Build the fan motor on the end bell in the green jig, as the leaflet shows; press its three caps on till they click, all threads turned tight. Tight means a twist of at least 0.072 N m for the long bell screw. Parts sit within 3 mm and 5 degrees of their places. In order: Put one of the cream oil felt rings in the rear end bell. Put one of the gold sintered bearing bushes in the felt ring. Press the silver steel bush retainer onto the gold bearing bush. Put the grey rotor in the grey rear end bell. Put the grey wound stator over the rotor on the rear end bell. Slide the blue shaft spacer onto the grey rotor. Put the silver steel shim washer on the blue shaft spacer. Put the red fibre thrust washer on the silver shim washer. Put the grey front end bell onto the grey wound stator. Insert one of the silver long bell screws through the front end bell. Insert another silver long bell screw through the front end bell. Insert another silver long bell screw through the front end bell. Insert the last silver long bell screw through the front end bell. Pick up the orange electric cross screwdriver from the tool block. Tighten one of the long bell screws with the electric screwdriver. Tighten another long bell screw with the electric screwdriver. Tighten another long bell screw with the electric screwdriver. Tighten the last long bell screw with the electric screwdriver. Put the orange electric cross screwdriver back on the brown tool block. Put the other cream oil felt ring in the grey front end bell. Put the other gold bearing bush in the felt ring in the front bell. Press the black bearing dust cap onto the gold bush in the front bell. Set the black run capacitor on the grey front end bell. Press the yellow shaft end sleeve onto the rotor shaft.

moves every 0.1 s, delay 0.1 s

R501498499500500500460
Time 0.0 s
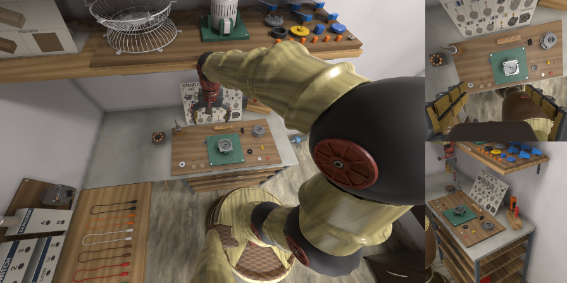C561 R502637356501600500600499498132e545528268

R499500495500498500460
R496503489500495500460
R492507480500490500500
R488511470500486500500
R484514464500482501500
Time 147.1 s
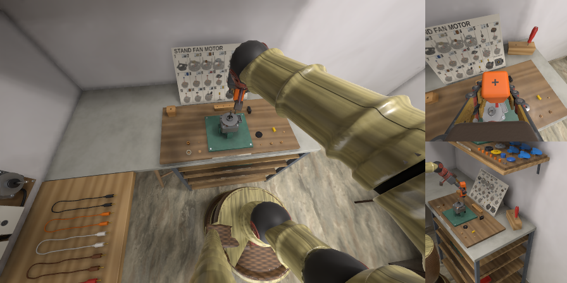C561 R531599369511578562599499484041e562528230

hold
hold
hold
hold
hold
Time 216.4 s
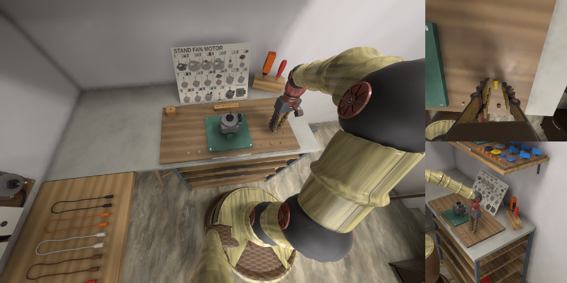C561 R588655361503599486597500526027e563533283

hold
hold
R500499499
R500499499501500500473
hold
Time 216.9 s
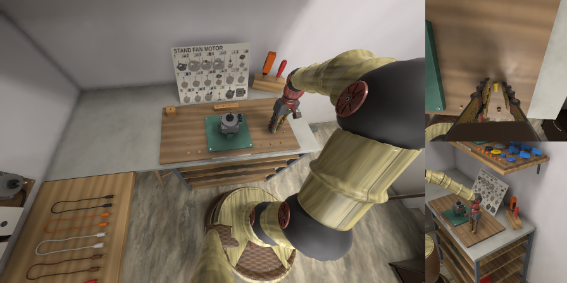C561 R588658361503599487597500526027e563533283

hold
hold
hold
hold
hold
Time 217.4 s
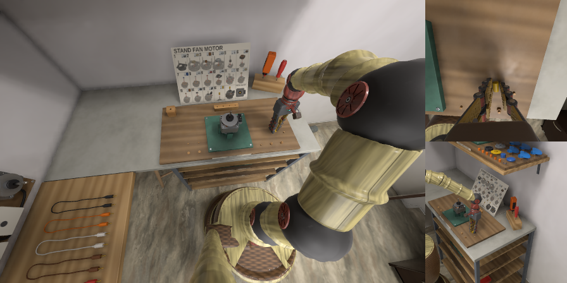C561 R588658361503599487597500526015e563533283

hold
hold
hold
hold
hold
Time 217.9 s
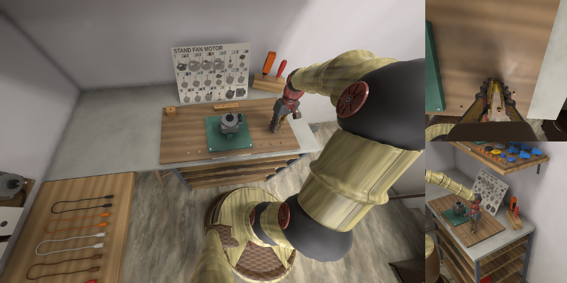C561 R588658361503599487597500526013e563533283

R500490499501500499500
R498480499503501498500
R491467499510505495500
R483460498517508492500
R473458496524510490500
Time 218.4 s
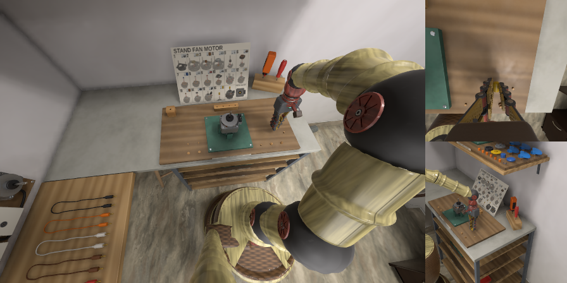C562 R587651361507600493597495523013e560530275

R466463495527511490500
R461468495528511492500
R458472496528510494500e501504436
R458474496526509495500e511506447
R458475495524508496500
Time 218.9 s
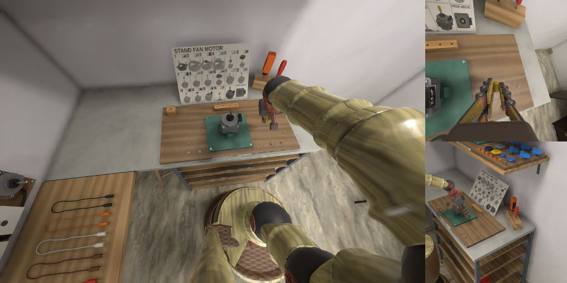C561 R567631360527587541596473493013e554528238

R459475495524507498500
R458474495525507499500
R459475495526506499500
R460476496525505499500
R463478496526504499500
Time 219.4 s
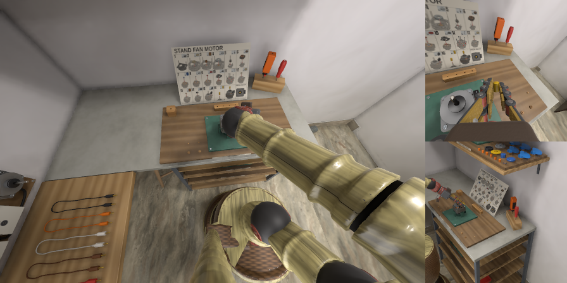C561 R544618357538559571592477470013e567534226

R465479496527504500500
R466483496528503500500
R467488497527502500500
R475498497522501500500
R487508498514500500500
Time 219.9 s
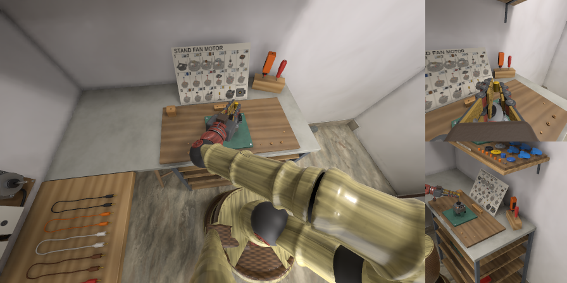C561 R527610355542525588591493459013e568539239

R497509499507500500500
hold
hold
hold
hold
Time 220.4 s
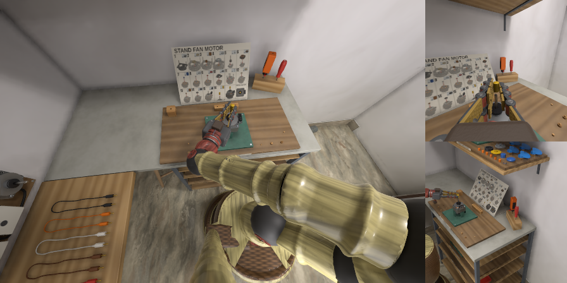C561 R523612354541513590591499458013e563540244

R500503499501500501500
R500507499502500501500
R500508499
R501508499
R501508499
R501509499
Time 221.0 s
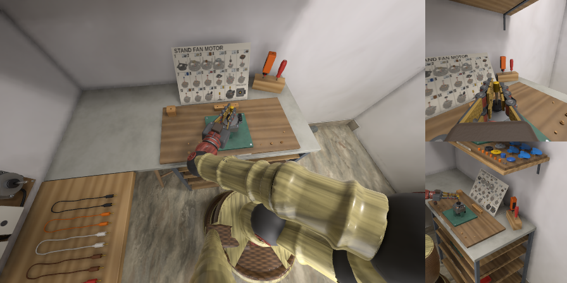C561 R522616354541512590591501458013e560541246

R501506499
hold
hold
R501501499
R501504499
